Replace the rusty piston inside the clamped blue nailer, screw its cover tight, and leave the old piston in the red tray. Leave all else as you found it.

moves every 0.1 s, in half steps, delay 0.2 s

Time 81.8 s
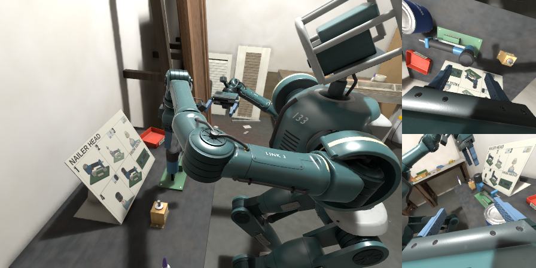C532 R525611472460528412411510544110e614627511 L481608414491599508481506402076e507564335

L504514509495520495500
L501506502499506498500
hold
hold
hold
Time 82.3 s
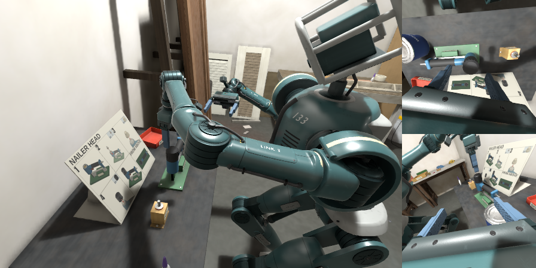C532 R525611472460528412411510544110e614627511 L482612418501600500458501409076e507566347

L496510499500510502500
L495524497500522502500
L495536495500538500500
L497542495500552500500
L499546498501558502500
L499546498501556502500
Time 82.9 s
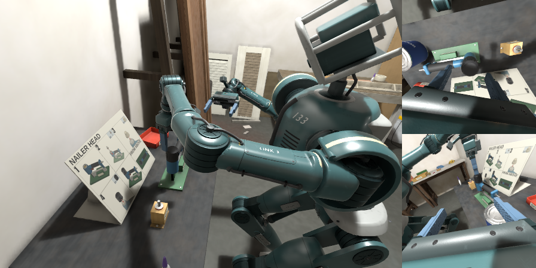C532 R525611472460528412411510544110e614627511 L481617417500600500444500417076e507569347

L499540498500544500500
L500530500500530500500
L500516502500516500500
hold
L500500500
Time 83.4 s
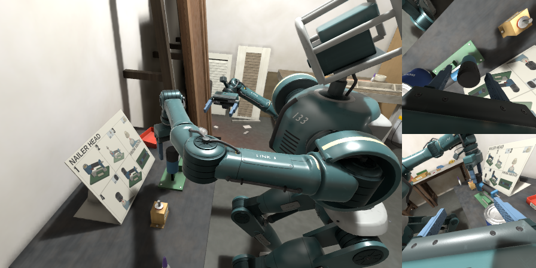C532 R525611472460528412411510544110e614627511 L481628417500600500414500450076e506575345

hold
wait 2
L500500500500500502460
L500500500500500502460
L500500500500500500460
L500500500500500498460
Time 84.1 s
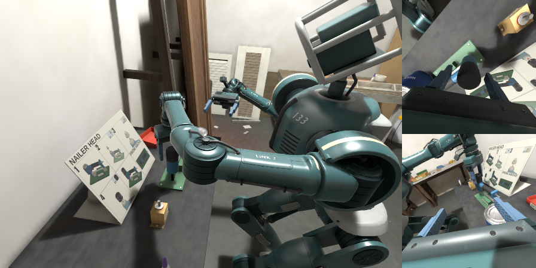C532 R525611472460528412411510544110e614627511 L481628417499600500412500452070e506575345

L500500500500500500460
L500500500500500500460
L500500500500500500490
L500500500500500500490
L500500500500500500490
